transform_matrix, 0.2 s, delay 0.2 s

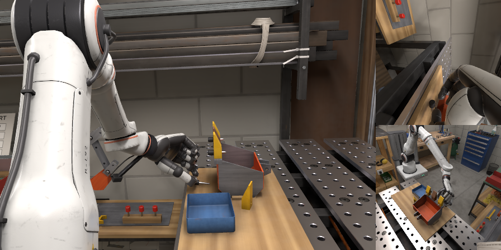R 717 -46 987, 7 -78 -62, 100 9 -1, 13, tips 25 42 154, 25 92 156, 9 62 104, -14 58 91, -31 56 82. Base. Camera -135 -185 1373, 95 18 -24, 18 -98 -5
matrix: -0.064 0.995 0.070 0.717 0.621 0.095 -0.778 -0.046 -0.781 -0.007 -0.624 0.987; gripper: 0.013; thumb: 0.025 0.042 0.154; index: 0.025 0.092 0.156; middle: 0.009 0.062 0.104; ring: -0.014 0.058 0.091; little: -0.031 0.056 0.082
base: 0.000 0.000 0.000

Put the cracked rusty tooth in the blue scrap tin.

matrix: -0.064 0.996 0.069 0.718 0.622 0.094 -0.778 -0.046 -0.781 -0.007 -0.625 1.016; gripper: 0.014; middle: 0.009 0.062 0.106; ring: -0.014 0.057 0.093; little: -0.030 0.055 0.084
